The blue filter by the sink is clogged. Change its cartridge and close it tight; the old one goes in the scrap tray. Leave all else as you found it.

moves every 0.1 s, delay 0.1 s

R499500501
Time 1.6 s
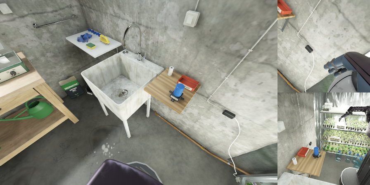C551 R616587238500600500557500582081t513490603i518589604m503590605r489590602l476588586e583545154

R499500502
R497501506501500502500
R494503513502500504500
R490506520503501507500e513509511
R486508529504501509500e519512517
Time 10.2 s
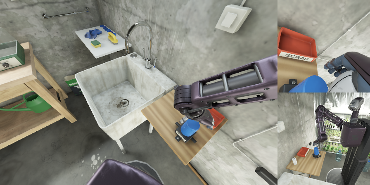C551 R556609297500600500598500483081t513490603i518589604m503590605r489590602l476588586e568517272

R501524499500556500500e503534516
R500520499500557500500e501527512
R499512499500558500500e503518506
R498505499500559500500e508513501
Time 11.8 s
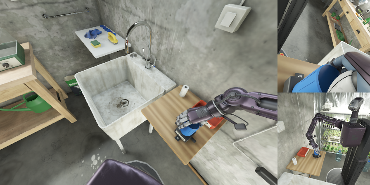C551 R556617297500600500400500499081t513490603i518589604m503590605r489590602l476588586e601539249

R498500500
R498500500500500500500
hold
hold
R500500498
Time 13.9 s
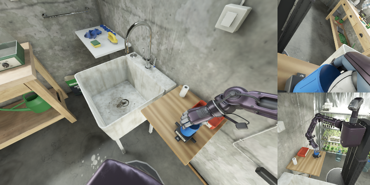C551 R556617296500600500402500479046t519512605i516572605m501570605r490564602l477566592e600541251

R498499498500457500500
R498499499500448500500t494540485e477503532
R498499499500443500500e467492538
R498499500500439500500e456478541
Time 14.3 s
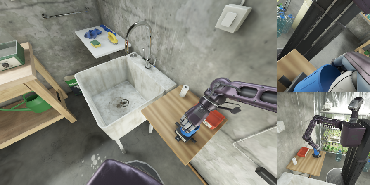C551 R556617297500600500434500424047t512511605i517571605m502570605r489565602l477566592e591542263

R497499500500438500500i501474495r500494499e449469538
R497499500500439499500e450470530
R497499500500440499500e458477521
R498499499500440500500t503541485r500499500
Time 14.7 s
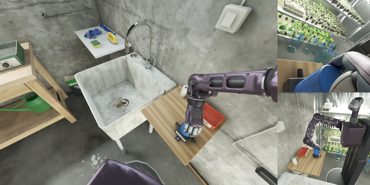C551 R556617297500600500511500401047t511511604i519571605m504571605r489563602l477566592e574531275

R498499499500439500500
R498499499500439500500e493492501
R498499499500439499500e499494498
R498499499501440500500
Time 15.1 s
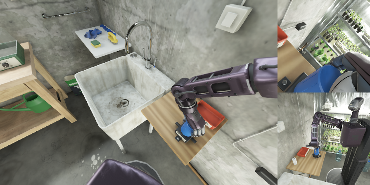C551 R556617297500600500580500440047t511511604i519571605m504571605r489564602l477566592e569527276

R498499499501439500500t504541485i498474495r501497499
R498499499500439500500
R499499499500440500500
R499499498500441500500t505541485r500496499
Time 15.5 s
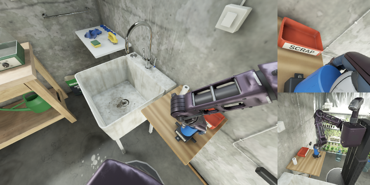C551 R556617297500600500598500519047t510512604i519571605m504571605r489564602l477566592e571522273

R499499498500440500500e537502475
R499499499500441500500e557516463
R499498499500441501500e565524450
R499497499501441501500e562526439
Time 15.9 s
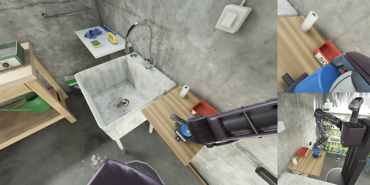C551 R555617296500600499553501585047t511512604i519571605m503571605r489563602l477566592e589526260

R500497499501442500500t506541485e551525437
R500496499501451500500e534518448
R499495500501464500500e518508466
R498495500501480500500e508501482
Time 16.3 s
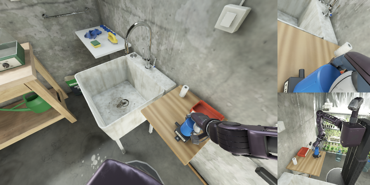C551 R555616296500600500489500599047t513512605i519572605m503571605r489563602l477566592e603533240

R498496500501492500500r501498500
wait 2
Rt502532491i498479497m501488498r500499500
Rt500511499i499493500m500496500
R498496500t500499500i500501500m500501500r500501500l500501500
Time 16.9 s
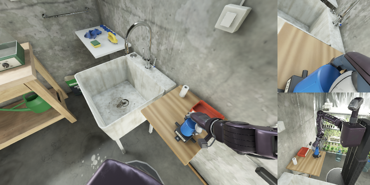C551 R556616296500600500481500598048t513511605i518572605m503571606r489563602l477566592e604534239

Rt500497500i501503500m500503500r500503500l500504500
Rt501496500i501505500m500505500r500505500l500505500
Rt501484498i500512500m500513499r500516500l500511498
Rt500487499i499509500m500509500
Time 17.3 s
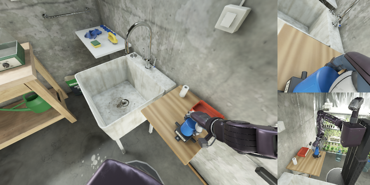C551 R556615296500600501482499598062t513504605i519579606m503578606r489571603l477572592e604533239

Rt499493500i499501500m500502500l500507498
R499500500499502500500t499501501i499496500m500497500
R499500500499512500500e504514499
R498500501500525500500t500502500e507529502
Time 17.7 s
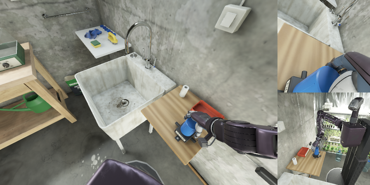C551 R556615296500600500487500599070t512497605i517580606m503580605r489580602l477579590e604534239

R498501500500542500500
R498501500499555500500e484514542
R497501501499563500500e461483564
R497500502500566499500e440456571
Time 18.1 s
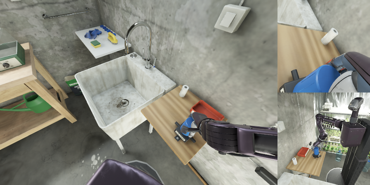C551 R555616296498600499553502585069t512498604i517580606m503580605r489580602l477579590e598540253

R498499502500566498500e430451562
R500499501499566498500e429458546
R501499500499566499500e438469532
R500499501500566499500
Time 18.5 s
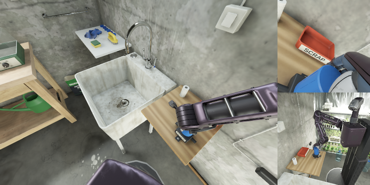C551 R556616296499600499599501512069t512498604i517580606m503580605r489580602l477579590e574524272

R500499501500566499500
R500501501500566500500e494512509
R501501501500566500500e495508506
R500500501500565500500e500507503
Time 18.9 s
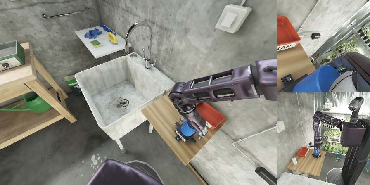C551 R556616297500600500570500429069t512498604i517580606m503580605r489580602l477579590e569527276

R499500499499565500500
R500500499500565500500e519510493
R501500499500564500500
R500500499500564500500e537513478
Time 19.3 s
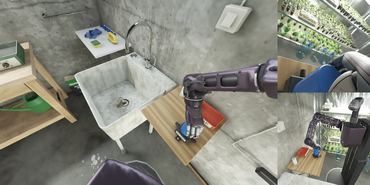C551 R556616297500600500488500401069t512498604i517580606m503580605r489580602l477579590e575531274

R500500498500564501500e546517469
R500500498500564500500e546514462
R500500498500565500500e547517454
R498500498500563500500e544518449
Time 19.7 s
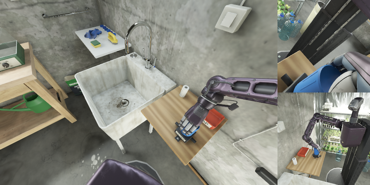C551 R556617297501600500415500447069t512498604i517580606m503580605r489580602l477579590e593537260

R498499498500552501500
R498499499500538501500t500506500i500496500m500494500r500494500l500493502
R498499500500520500500t500512500i500490500m500488500r500488500l500489502
Rt500512500i500490500m500488500r500488500
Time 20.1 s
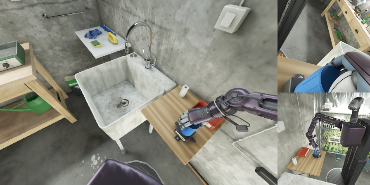C551 R556617296500600500400500500058t512504605i517575606m503574605r489574602l477573591e601538248

Rt500509500i500491500m500495500r500495500l500495500
Rt500499500i500502500m500499500r500497500l500499500
Rt501516499i500494500m500495499
Rt502532493i500485498m500490498
Rt504542486i500477496m501486497
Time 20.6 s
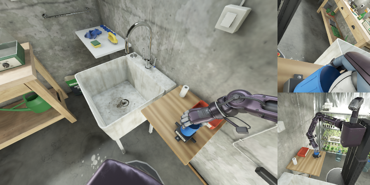C551 R556617296500600500400500501048t513510605i518571606m503571606r489567602l477568592e601538248

R498500500500498500500
R498500500500489500500t503541485i499475495m501483496r500497500l500497500
R498500500500476500500m500482496
R498500500500457499500t503538486i499476495m500483496
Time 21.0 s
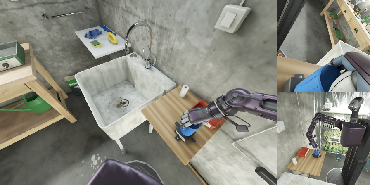C551 R556617296500600500401500486047t513512605i518571606m503571606r489566602l477566592e600540250

R498500501501444499500t502533490i499480497m501485497r501495499
R497500501500436500500t501527493i499484498m501488498r501496499e470504541
R497500501500434500500t500523495i499487498m501490498e460489543
R497500500500433500500t498520496i500489499r500499500e448471543
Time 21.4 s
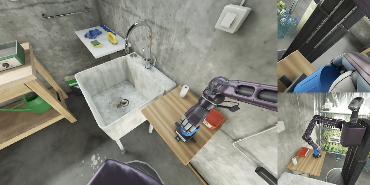C551 R556617297500600500443500418048t514510605i517571605m503570605r490564602l476566592e589541265

R498500500500434499500t498519497e444465536
R498499500500434499500t498522496i500487499e451471526
R498499500500434499500t498530493i499484498m501488498r500498500
R498500500500435500500t500538488i499479496m501486497r500497500
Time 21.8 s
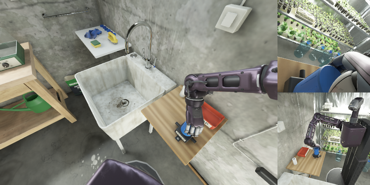C551 R556616297500600500528500404048t514510604i518571605m503570605r489564602l476566592e572530276

R498500499500435500500t501542486i499477496m501485497e490490502
R498499499500433500500e499491497
R498499499501433500500t501540486r501499500
R498500499501434500500t500537489i499480497m501486497r501500500
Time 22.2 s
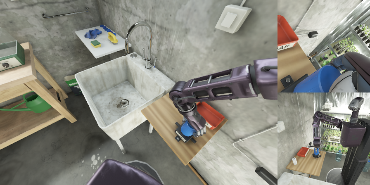C551 R556616297500600500593500463047t513511604i518570605m503570605r489564602l476566592e569526276

R498500499501435500500t499531492i499483498m501487498
R498500499500435500500t499527494i499486499m501489498r500498499
R499500498499435501500t499523495i499488499m500490498r500497499e531496476
R499499498499434501500t499520496i499489499e556513462
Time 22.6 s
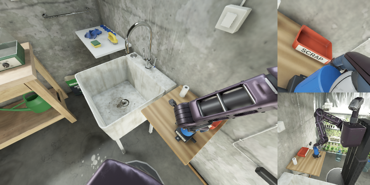C551 R556616297500600499587500549048t512511604i518571605m504571605r489564602l476566592e575521270

R499499498500435501500i499488499r501498500e570526448
R500498498501435501500t500527494i499483498m501487498r501497500e570534435
R500497498501437500500t501534490i499480497m501485497e558532431
R500496499501448500500t502538488i499478496m501484497r501495499e539523443
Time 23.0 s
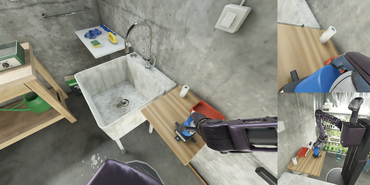C551 R555616296500600499517501599048t512511604i518571605m503571605r489564602l476566592e599532247

R500496500501462500500e520511463
R500496500501479501500
Rt501535489i499479497m501485497
Rt501532491i500482498m501486497r500497499
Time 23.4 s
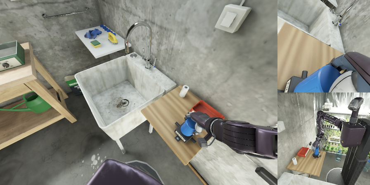C551 R556616296500600500481500598047t513511604i518571605m503571606r489564602l476566592e605535238

Rt500528493i500484498m501487497
Rt500525494i499485498
Rt499513498i499492499m500494499r500499500
Rt500501500i499500500m499500500r500501500
Rt500498500i500502500m500502500r500503500l500502500
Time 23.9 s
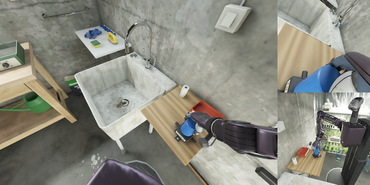C551 R556616296500600500481500598049t513510604i518572605m503572606r489564602l476566592e605535238

Rt500497500i500504500m500504500r500505500l500505500
Rt500488499i500510500m500510500r500513500l500511499
Rt500487500i500511500m500511500r500514500l501511498
Rt500492500i499505500m500504500
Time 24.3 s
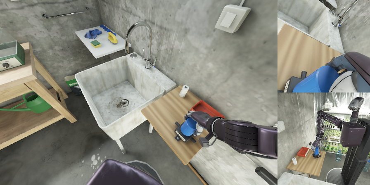C551 R556615296500600500482500598070t513499604i518582606m503581606r489576602l477576591e605534238

Rt500499500i499498500m500499499
R498500500500506500500l500501500e502509500
R498500500500517500500e505523500
R498501500499534500500t500501500
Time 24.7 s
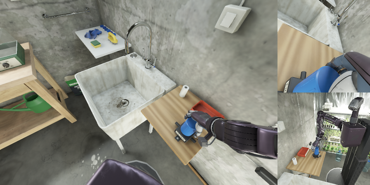C551 R556615296500600500491500600069t513498604i517580606m503580605r489580602l477579590e606538238

R499501500499550500500l500502499e490522532
R497501501499561500500e471497557
R496500502500564499500e448465571
R497499502500566498500e431448570
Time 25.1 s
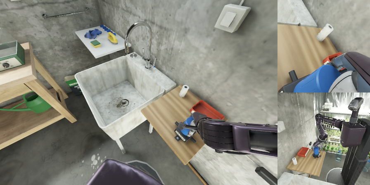C551 R555616296498600499562502579069t513499604i517580606m503580605r489580602l477581589e596538257

R500499501499566498500l500499501e426449554
R501499500499567498500e430459539
R501499501500567499500l499500500e450481526
R500499501500566499500
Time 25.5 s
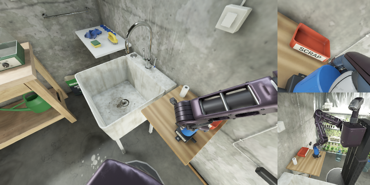C551 R556615297500600500600500500069t513499604i517580606m503580605r489580602l477580590e571523273

R500500501500566500500l500501500e492514511
R501501500499565500500e495511508
R500501500500565500500e498508505
R499500500500565500500e505508501
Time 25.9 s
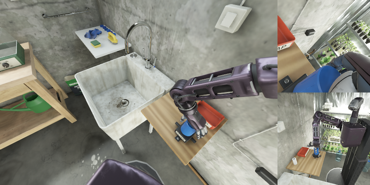C551 R556616297500600500562500422069t513499604i517580606m503580605r489580602l477580590e569527276

R500500500500565500500
R501500499499565500500
R501500499500564500500
R500500498500565500500e543517473
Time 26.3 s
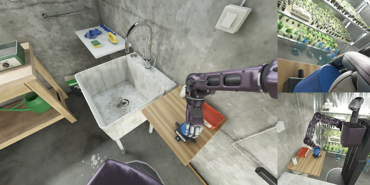C551 R556616297500600500477500403069t513499604i517580606m503580605r489580602l477580590e577531273

R499500498500564500500e547517465
R500500497500565501500e548516457
R499500498500565500500e544514452
R498499499500558500500e537512453
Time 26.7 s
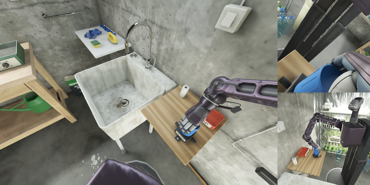C551 R556616296500600500410500456069t513499604i517580606m503580605r489580602l477580590e595537257

R498499499500546500500e526508462
R498499499501528501500t500512500i500489500m500488500r500488500l500490502
R498500500500513501500l500488502
Rt500512500i500490500m500488500r500488500l500492501
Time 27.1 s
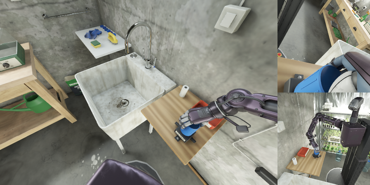C551 R556616296499600500400499501052t513507605i517572606m503572605r489571602l477571593e602539247

Rt500504500i500504500m500501500r500495500l500499499
Rt500508500i500498500m500498500l500500499
Rt501524496i500488499m500493499
Rt503538489i500478497m500487498
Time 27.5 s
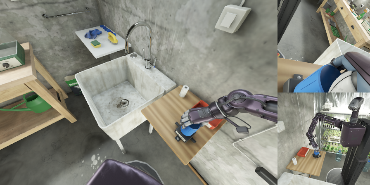C551 R556616296499600500400499501048t513511605i518572606m503572605r489567602l477568592e602539247

Rt503540486i500477496m500485497
R498499500500494499500t504541485i499475495m500483496r500498500l500498500
R497499500500482499500i499474495m501483496l500497500
R497500500500466499500
R498500500501450500500t503537487i500477496m501485497
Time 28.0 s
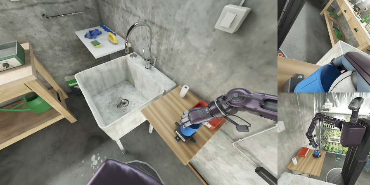C551 R556616297500600500401500486047t514512605i517572605m503571605r489565602l477566592e600541251

R498500500500439500500t501531491i500481497m501488498e474507539
R497500500500434500500t500525494i500484498m501490498e462492545
R497499500500433500500t500521496i499487499m501491499e451474545
R497499500500433500500t500519497i499488500e444466541
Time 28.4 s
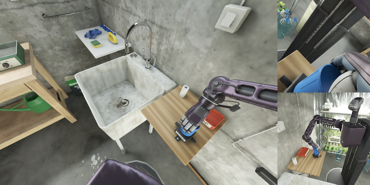C551 R556616297500600500442500418048t513511605i518571605m503571605r489565602l477565592e586538267

R498499500500434499500t500518497i499489499e446467531
R498499500500434499500t500524495i500486499m500490498
R498500499500434499500t501536489i500480497m500487497
R499500499500434500500t502541486i500476496m501485497e485489504
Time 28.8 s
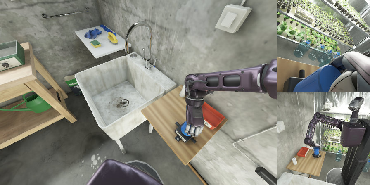C551 R556616297500600500528500404048t514511605i518571605m503570605r489565602l477565592e571529276

R499499499500434500500t502542485m501485497e495491499
R498499499501434500500t503543484i499475495m501484497r500498500l500499500
R499500499501434500500t503540486i499476496
R499500499501434500500t502536489i499478497m500485497
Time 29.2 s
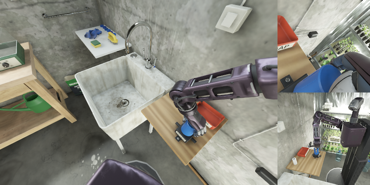C551 R556616297500600500593500462047t513511605i518571605m503571605r489564602l477565591e569524275

R499499500500435500500t501530492i499482498m500488498
R499500499500435500500t501525494i499485498m501490498e519490482
R499500499500434500500t500521496i499487499m501491499r501497500e546507470
R499499499500435501500t500519497i499488499e565521456
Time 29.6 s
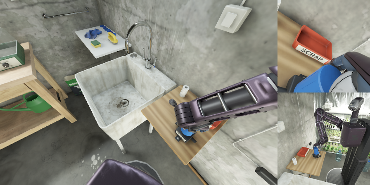C551 R556616296500600500587500549048t513511604i518572605m503571605r489564602l477565591e577521268

R499498499500435501500t500522496i499485499m501488498e573532440
R499498499501435501500t501529493i500482498m501487498e565535431
R499497499501442500500t502536489i500478497m501485497r500497499e549530435
R500496500501455500500t503541485i500475495m501483496e529518453
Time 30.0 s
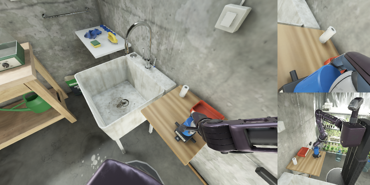C551 R555615296500600499516501599048t513511605i518572605m503571605r489563603l477565592e601533244

R499496501501472500500i499474495r500496499e513507474
R499496501501487501500i499475495r501495499
Rt503537487i499477496m500484496r501496499
Rt502531491i499481497m500487497r501498499
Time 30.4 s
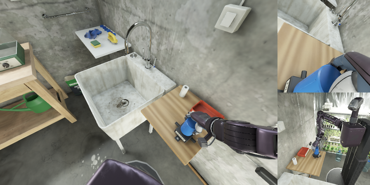C551 R556615296500600500481500598047t513511605i518571605m504571606r489563602l477565592e604535237

Rt501524494i499485498m501490498
Rt500517497i499490499m501493499r500499500
Rt500506500i500497500m500498500
Rt500499500i500501500m499501500r500501500l500501500
Rt500498500i500503500m500503500r500503500l500504500
Rt500497499i500505500m500505500r500506500l500505500
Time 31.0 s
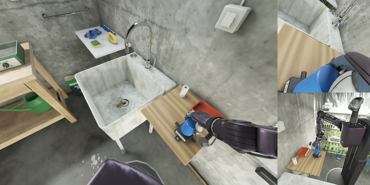C551 R556615296500600500482500598051t513508605i518572605m503571606r489563602l477565592e605535237

Rt500485499i500511501m500513500r500516500l500514498
Rt500488500i500509500m500508500l500511498
Rt500494500i500501499m500503499l500507499
R498500499500502500500t500501500i500499499
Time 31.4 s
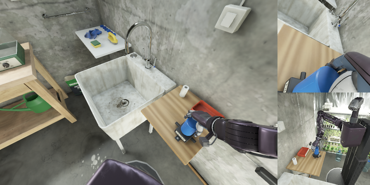C551 R556614296500600500482500598074t513496604i518583606m503582606r489578602l477578590e605534237

R498500499500511500500i500499499r500501500l500501500e503514500
R498500500500524500500t500502500i500500499l500501499e504527504
R499501500499542500500t500501500
R498501500499556500500e481509546
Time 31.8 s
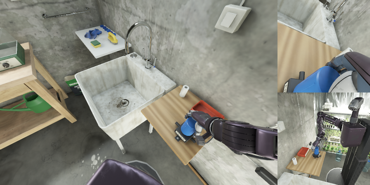C551 R556614296500600500503500600069t513498604i518580605m503580605r489580602l477579590e605542240

R497501501499564500500e459478567
R496500503500566499500e436452574
R498499502499566498500e428448562
R500499501499566498500e426454547
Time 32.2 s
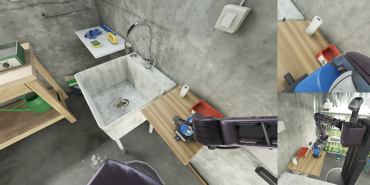C551 R555615296498600500578501563069t513499604i518580605m503580605r489580602l477578591e585529266

R501499500500566498500e439471532
R501499501500566499500
R500499501500567500500e485508513
R501500501499565500500e494511509
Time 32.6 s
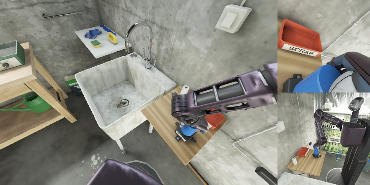C551 R556615297500600500597500478069t513499604i518580605m503580605r489580602l477578591e570524275

R501500501499565499500e495508506
R499501500500565500500e501509503
R499500499500565500500e510509498
R500500499500564500500
